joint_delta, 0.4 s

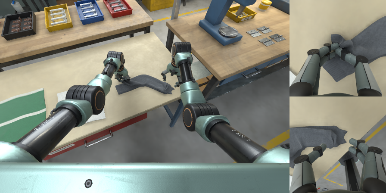R joints 40 -8 61 -5 -100 121, 617 -159 884, 1 3 -100, -44 -90 -3, 58, tips 0 -38 145, 12 37 146, -12 37 147. L joints 52 -8 27 -5 -68 83, 685 145 816, 19 -2 -98, -24 -97 -2, 0, tips 0 3 140, 12 -5 144, -12 -8 143. Torso joints 762. Base. Head 0 58. Camera 123 0 1509, 53 0 -85, 0 -100 0

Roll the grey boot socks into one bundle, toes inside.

R500500500500500500501t500500500i500500500m500500500 L477501554504465499500t500484491i500515492m500517493 B500500500
